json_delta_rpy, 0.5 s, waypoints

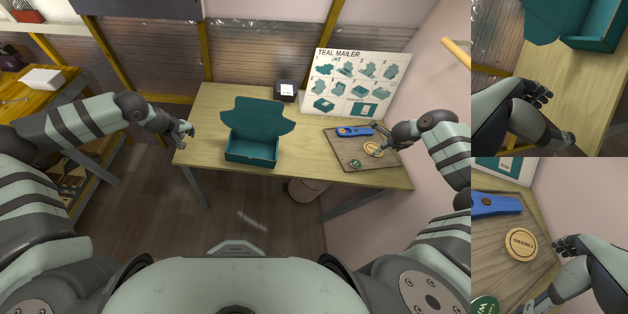R 507 -593 956, 2 1 -100, 40 -92 -1, 81, tips 12 -16 100, 18 95 101, 3 95 102, -10 96 99. L 522 191 1002, -4 17 -99, -89 45 11, 60, tips 12 -3 104, 18 -76 105, 4 -76 105, -10 -76 102. Base. Head 0 58. Camera 124 -2 1522, 53 0 -85, 0 -100 0

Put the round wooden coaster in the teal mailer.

{"right": {"position": {"x": 64.2, "y": -43.0, "z": -37.3}, "rotation": {"roll": -0.5, "pitch": -0.4, "yaw": 25.2}, "thumb": {"thumb_x": 0.0, "thumb_y": -0.1, "thumb_z": 0.0}, "index": {"index_x": 0.1, "index_y": -0.2, "index_z": 0.1}, "middle": {"middle_x": 0.0, "middle_y": 0.0, "middle_z": 0.1}, "ring": {"ring_x": -0.1, "ring_y": 0.8, "ring_z": 0.0}}, "left": {"position": {"x": 1.1, "y": 0.2, "z": -0.4}, "thumb": {"thumb_x": 0.1, "thumb_y": -0.1, "thumb_z": 0.0}, "index": {"index_x": 0.0, "index_y": -0.1, "index_z": 0.0}, "middle": {"middle_x": 0.1, "middle_y": -0.4, "middle_z": 0.2}, "ring": {"ring_x": 0.0, "ring_y": 0.2, "ring_z": 0.0}}}
